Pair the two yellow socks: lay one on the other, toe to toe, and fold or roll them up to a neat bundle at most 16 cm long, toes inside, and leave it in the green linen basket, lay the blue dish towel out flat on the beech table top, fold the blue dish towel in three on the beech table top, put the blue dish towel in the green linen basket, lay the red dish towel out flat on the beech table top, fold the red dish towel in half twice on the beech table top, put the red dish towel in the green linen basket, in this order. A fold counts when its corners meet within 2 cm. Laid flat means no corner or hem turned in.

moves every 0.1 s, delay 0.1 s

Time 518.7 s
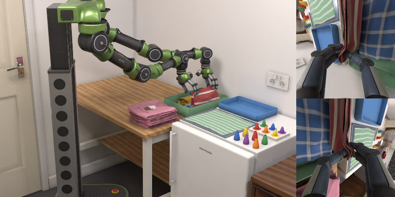C519 R566712864553573456556431454000t500500643i512514647m488514647e483663821 L600712891530573438468568566000t500500643i512486646m488486647e504654896

R479532523504496504500 L480531523505504502500
R480531521504497504500 L481530521505503502500
R482528519 L482527520504503501500
R483525519502498503500 L483524518503502501500
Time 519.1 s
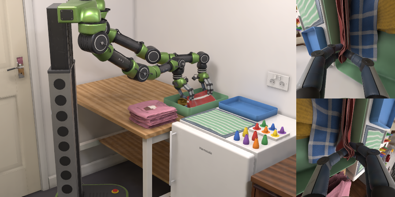C519 R560722871551576461561435454000t500500643i512514647m488514647e481662823 L594722898526576441469565570000t500500643i512486646m488486647e501657898

R483523519502499503500 L483522519503501501500
R483520518502499502500 L483520518
R487514512 L487514512502500501500
hold
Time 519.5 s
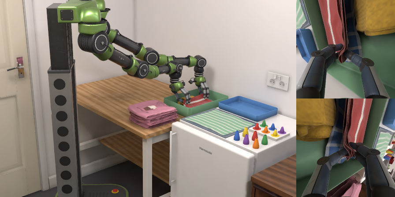C519 R556730878550578462563438453000t500500643i512514647m488514647e481658827 L589730905524578442470562572000t500499643i512486646m488486647e499660900

R496502501
hold
hold
hold
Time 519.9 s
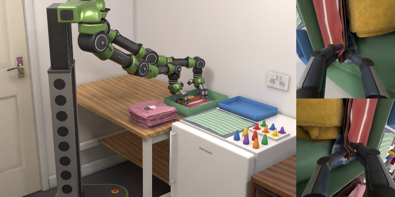C519 R555731879550578463563438453000t500500643i512514647m488514647e481658828 L588731906524579443469562572000t500499643i512486646m488486647e498660900

hold
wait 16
R498498498501500501500t500523484i500475488m500476488 L499498500500501499500t500478485i500524489m500525488
R497498499t500508494i500485494m500486494 L499497500t500493495i500514495m500514494
Rt500490501i500497499m500498499 L498497500t500511501i500502499m500502498
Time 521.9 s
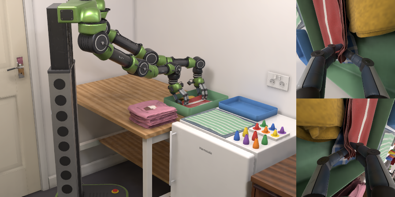C519 R555731879550579463563438453000t500500643i512514647m488514647e481658828 L588731906524579443470562572000t500500643i512486646m488486647e498660900

R497498499t500484503i500502500m500502500 L498497500501500500500t500517503i500498500m500498500
R496498500501499501500t500483503m500503500 L497497501t500518503i500497500m500497500
R495497501502499502500t500486502 L497497503503500501500
R492496503503500504500t500495500 L495496506505500502500t500504501
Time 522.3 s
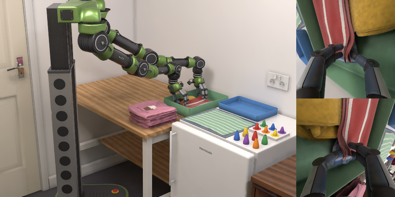C519 R554731879549580464564440453014t500484645i512515647m488515646e481659827 L588731906524579443470561573014t500516645i512485646m488485646e498661900

R489494505505500507500t500501500 L493495510508500503500
R486491507506500509500 L492491513510500504500t500498500
R485489508507500509500t500502500 L492489515511500504500
R488491506505500507500 L494490511508500503500
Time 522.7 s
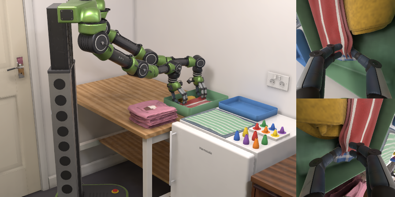C519 R551730882543585469569447450016t500483646i512516647m488516647e481660827 L587730910521584450468554578017t500518646i512484646m488484647e498662900

L496494506505500502500
hold
hold
hold
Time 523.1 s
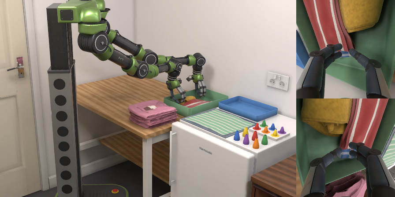C519 R548728883539588471571452448016t500483645i512516647m488516647e481660826 L586728913519587455467549581017t500517646i512484646m488484647e498661900

hold
hold
R498498498 L498498498
R498498497 L498498497
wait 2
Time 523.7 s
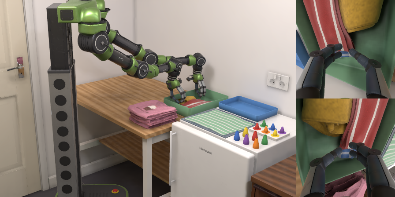C519 R548728883539588472571452448016t500483645i512516647m488516647e481660826 L586728912519587455467549581017t500517646i512484646m488484647e498662899

hold
hold
R498497499 L498496499
R498490499e501491501 L498490499e502489501
R498481499e501482501 L498481499e502480501
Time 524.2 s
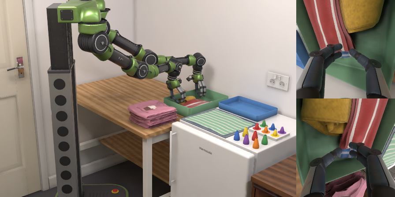C519 R548727883538588471571452448016t500483645i512516647m488516647e481660826 L586727912519587455467549581017t500517646i512484646m488484647e498662899

R499472498e501474500 L498472499e502472501
R499466498e501471500 L498466499e502469501
R499467498e502470500 L498466499e502469501
R499469499e502470501 L498469499e503469501
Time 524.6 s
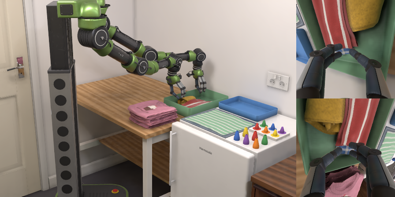C519 R548718883539588472571452448016t500483645i512516647m488516647e480653826 L586718912519587455467549581017t500517646i512484646m488484647e497654899

R499472499e502470501 L499471499e503469501
R499473499e502470501 L499473499e503469501
R498478498e502470501 L499478499e503469501
R498485498e502476501 L498485498e503475501
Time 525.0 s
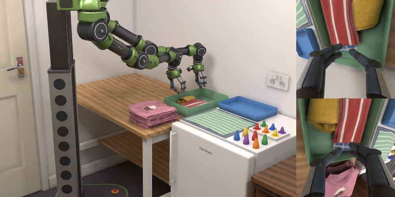C519 R548709883539588472571452448016t500483645i512516647m488516647e481644826 L586709912519587455467549581017t500517646i512484646m488484647e498645899

hold
L498497498
hold
hold
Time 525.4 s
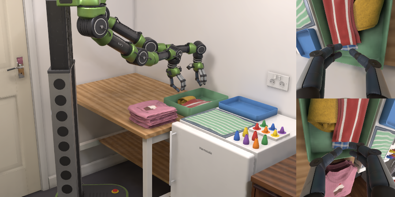C519 R548708883539588471571452448016t500483645i512516647m488516647e481641826 L586708912519587455467549581017t500517646i512484646m488484647e498642899

R499499499
hold
R504496495499500498500 L502495493499500499500
R513491488497500495500 L510490482496500498500
R522486482496500493500 L518485472493500497500
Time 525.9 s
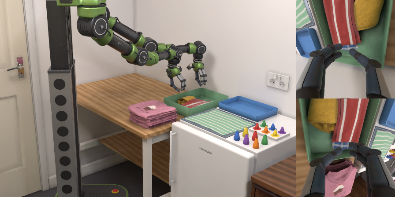C519 R549707882539587471570451449016t500483645i512516647m488516647e481641826 L586708911519587455467549580017t500517646i512484646m488484647e498642899

R527483478495500491500 L522482466491500496500
R524485481495500492500 L518485471492500497500
R515490487 L511489481
hold
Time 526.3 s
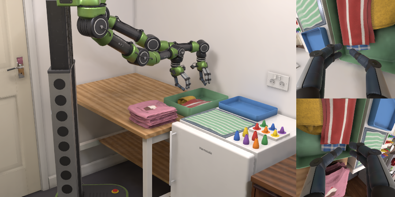C519 R558703876547582466566442452016t500483645i512516647m488516647e482641824 L594703901522582447469557576017t500517646i512484646m488484647e503635897

hold
hold
hold
L498499499
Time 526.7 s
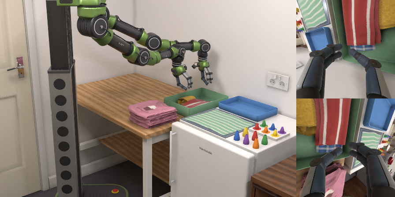C519 R558702876548581466565441452016t500483645i512516647m488516647e483640824 L594702901522581446469558575017t500517646i512484646m488484647e503635897

R499503498e503500502 L498503499e502501501
R499510498e503507502 L497510499e502509501
R499520499e503515502 L497520499e502517501
R499528499e502521502 L498528499e503520501
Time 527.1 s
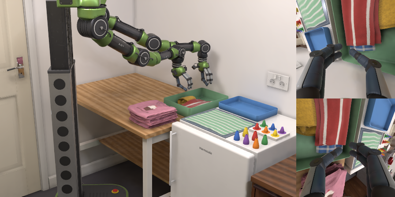C519 R559705876548581466565441452016t500483645i512516647m488516647e483643824 L594705901522581446469558575017t500517646i512484646m488484647e503638897

R499533499e502524502 L498533499e504522501
R499532499e502525501 L498532499e503523501
R498530498e502525501 L498529498e502524501
R498527498e502524501 L498526498e502523501
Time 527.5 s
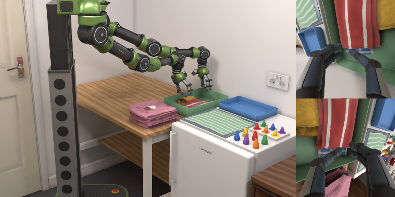C519 R559716876548581466565441452016t500483645i512516647m488516647e483652825 L594716901522581446469558575017t500517646i512484646m488484647e503646897

R498526498e502524501 L498525498e502523501
R498524499e502524501 L498524499e502524501
R499520499e502526501 L498519499e501527501
L498512499
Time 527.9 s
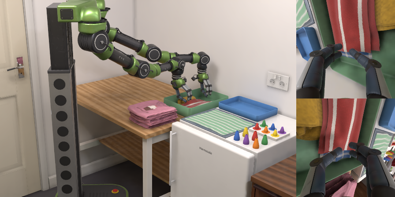C519 R559724876548581466565441452016t500483645i512516647m488516647e483661825 L594724901522581446469558575017t500517646i512484646m488484647e503655897

hold
hold
R498500498
hold
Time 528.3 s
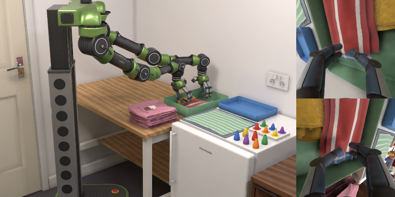C519 R559726876548581466565441452016t500483645i512516647m488516647e483664824 L594726901522581446469558575017t500517646i512484646m488484647e503658897

hold
hold
R499505499 L498505498
R499511499500501500500 L499511497499499499500
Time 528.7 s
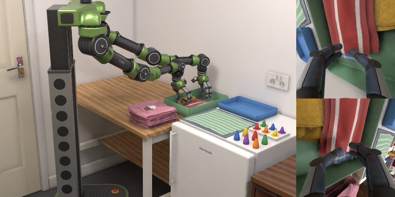C519 R559726876548581466565441452016t500483645i512516647m488516647e483664824 L594726901522581446469558575017t500517646i512484646m488484647e503658897

R499516498 L499515497
R498516498 L499516498500499498500
R498512498500500500500 L498512499
R498508499 L497507499
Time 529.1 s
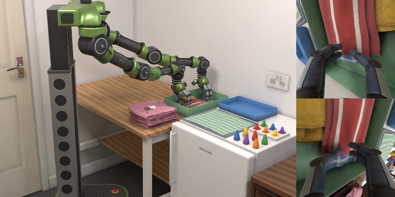C519 R559732876547581465565441452016t500483645i512516647m488516647e484662825 L595732900524581446469559574017t500517646i512484646m488484647e504657897

R497503500 L495503501
R495501501 L493500503
R494500501 L492500505500500500500
R493499502 L491499505499501501500
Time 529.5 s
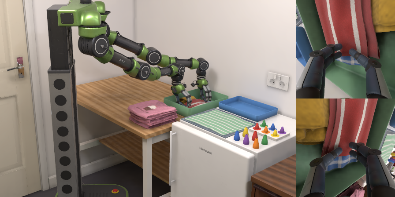C519 R558733876547581465565441452016t500483645i512516647m488516647e483662826 L593733901524581446469559575016t500517646i512484646m488484647e503659898

R493499501 L492499505
R494499501 L493499504
R495499500
R497498500 L496498501
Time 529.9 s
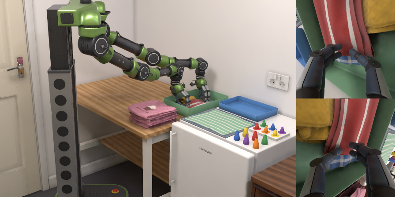C519 R556733877547581465565441452016t500483645i512516647m488516647e482663826 L592733903523580445469559574016t500517646i512484646m488484647e502660899

R497491499 L497491500
R497484499 L497484500
R498480498 L499478498
R499480497 L500477497
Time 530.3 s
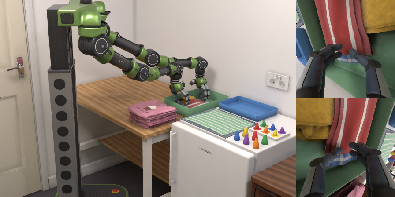C519 R556728877547581465565441452016t500483645i512516647m488516647e482664825 L592729903523580445469559574016t500517646i512484646m488484647e501661899

R499485497 L500483497
L500490497
hold
hold
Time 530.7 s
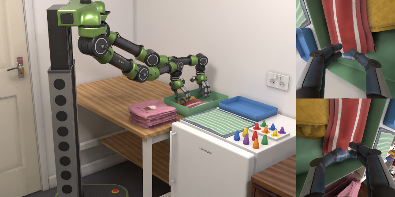C519 R556726877547581465565441452016t500483645i512516647m488516647e481665825 L592726903523580445469559574016t500517646i512484646m488484647e501661898

L498498499
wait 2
R500505499503497504500 L501506498501500500500
R501512499505495507500 L503514497
R502517498505494507500 L504518496501499500500
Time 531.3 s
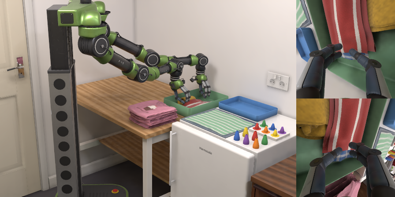C519 R556727877546582467567443452016t500483645i512516647m488516647e482664824 L592727903523581445469559574016t500517646i512484646m488484647e502660898

R501517498503494504500 L503518496501498499500
R500513499502495502500 L501514497502498498500
R498508500 L499508498502498497500
R496504501 L496503500501499499500
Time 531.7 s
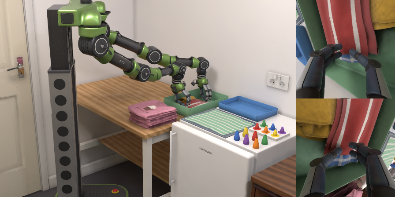C519 R557732877544586472572448455016t500483645i512516647m488516647e484663824 L594733902524581447468559575016t500517646i512484646m488484647e503657898

R494502501 L494501503500500500500
R493501502 L493499505499501502500
R492500502 L492499506499502502500
R491500503 L491499506
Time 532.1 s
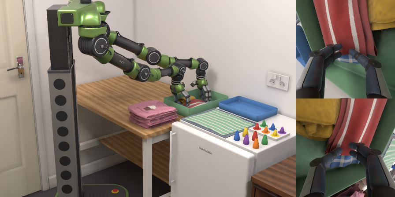C519 R556733878544586473573449455016t500483645i512516647m488516647e483664824 L593733903524581447468559575016t500517646i512484646m488484647e504657899

R491500503 L490499506
R491500503 L490499505
R491500502 L491498505
R492500502 L493498503
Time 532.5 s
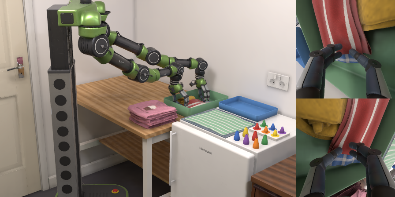C519 R553733880544586473573449455016t500483645i512516647m488516647e481665824 L591733906523581446469559575016t500517646i512484646m488484647e501660900

R494500501 L495499502
hold
R498498499 L497497500
R498490499 L498491499
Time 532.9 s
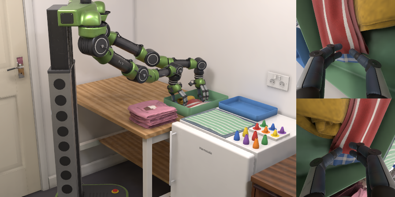C519 R552734880544586473573449455015t500483645i512516647m488516647e481666824 L590734907523581446469559575016t500517646i512484646m488484647e501661900

R499481498t500499501 L498484498
R506474494 L501477495
R512473490 L503475492
R512480490 L503480492
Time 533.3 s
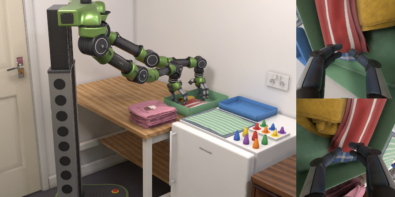C519 R553728880544586473573449455016t500482646i512516647m488516647e481666824 L590729906523581446469559575016t500517646i512484646m488484647e500662899

R507488493t500500499
hold
hold
hold
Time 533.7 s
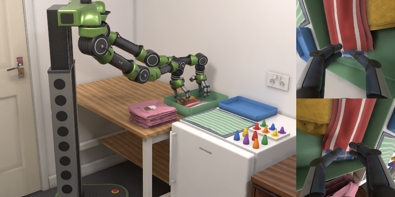C519 R555725878544586473573449455016t500483645i512516647m488516647e482666823 L591725905523581446469559575016t500517646i512484646m488484647e500662899

hold
R499497499 L498496499
R499491498e502488501 L498491499e503487501
R499482499e502479501 L498482499e503478501
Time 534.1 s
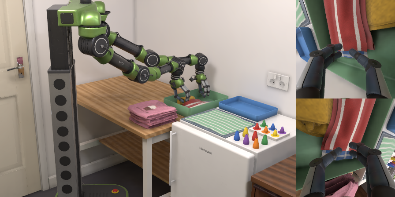C519 R555724878544586473573449455016t500483645i512516647m488516647e482665823 L591725905523581446469559575016t500517646i512484646m488484647e500662899

R499473499e502471501 L498473499e503470501
R498467499e502469501 L498465499e502468501
R498464498e502468501 L498464499e502468500
R499466498e502468501 L498466499e503467501
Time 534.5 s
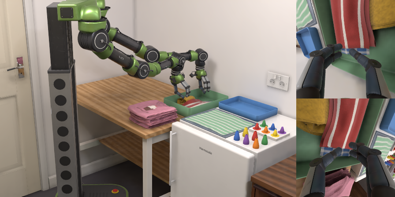C519 R555714878544586473573449455016t500483645i512516647m488516647e482657823 L591715905523581446469559575016t500517646i512484646m488484647e500653899

R499469498e502468501 L498468499e503467501
R499471499e502468502 L498470499e503467501
R499473499e502468502 L499473499e503467501
R499479499e502470502 L498479498e504468501
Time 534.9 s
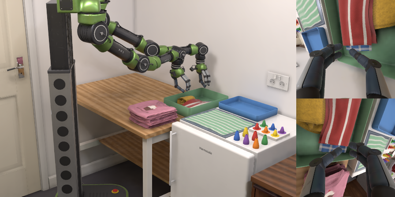C519 R555705878544586473573449455016t500483645i512516647m488516647e482648823 L591706905523581446469559575016t500517646i512484646m488484647e500644899

L498487498
hold
hold
hold
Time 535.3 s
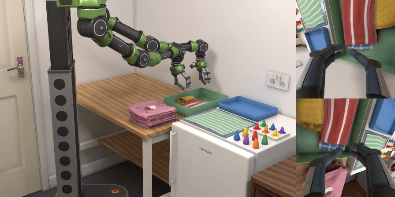C519 R555702878544586473573449455016t500483645i512516647m488516647e482643823 L591703905523581446469559575016t500517646i512484646m488484647e500640899

R503491484500497500500 L497496499502497501500t500502500i500499500m500498500
R507485470500494500500 L495493499503495501500t500506500i500494500m500494500
R511480458500492500500 L493491500504493502500t500506500m500494500
R513477455500492499500 L492490500504492502500
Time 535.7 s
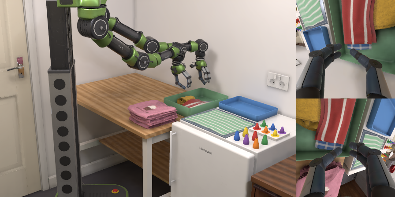C519 R558699871545586475575449459016t500483645i512516647m488516647e482648818 L591702905524583449465556575025t500521646i512480646m488480647e499642898

R512477461498493496500 L492491501505488503500
R510479469496495493500 L492492502506485504500
R508480476495496491500 L492492503507482506500
R507480480495497489500 L492493503507481507500
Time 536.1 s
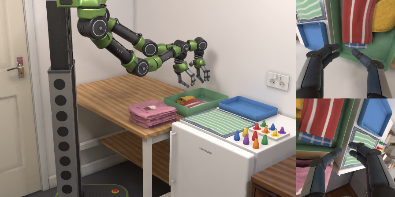C519 R562692860552582477575443465016t500483645i512516647m488516647e481654813 L588700906528587458451550572028t500523646i512478647m488478647e497645896

R507480481495497489500 L492493503508481507500
R507479481494497488500 L493493502508481507500
R507479481494497488500 L492493503508481507500
R507480483495497489500 L493492503508482506500
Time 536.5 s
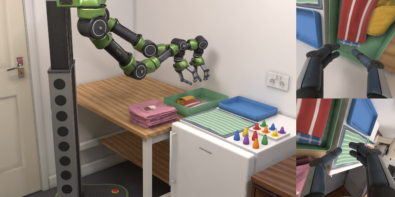C519 R565686854563574474568432471016t500482645i512516647m488516647e478657810 L586698908528592472433540563029t500523646i512478647m488478647e498645894

R505485488496498492500 L494494502506487504500
R502491492
R500495496499500498500 L498498500501497501500
R499498498
